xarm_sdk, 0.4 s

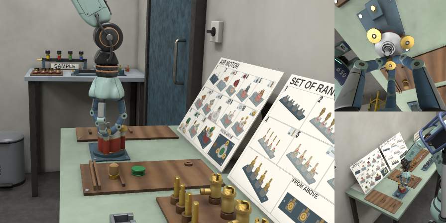R 350 -6 74, -1 0 -100, 58 -82 0, 18, tips 0 -17 146, 17 4 145, -13 12 145. Base. Camera 225 -1052 364, 27 94 -22, 96 -26 4
arm.set_servo_cartesian([350.4, -5.6, 74.0, -179.8, 0.3, 35.3])
arm.set_gripper_position(110)
arm.move_thumb(0.0, -16.7, 145.5)
arm.move_index(17.0, 4.3, 145.4)
arm.move_middle(-12.9, 11.6, 145.4)
base.move(0.0, 0.0, 0.0)

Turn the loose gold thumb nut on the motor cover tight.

arm.set_servo_cartesian([350.7, -5.6, 75.8, -180.3, 0.2, 39.0])
arm.set_gripper_position(82)
arm.move_thumb(1.0, 5.2, 132.6)
arm.move_index(-15.8, -5.1, 123.5)
arm.move_middle(11.7, -10.8, 123.5)
base.move(-0.1, 0.1, 0.0)
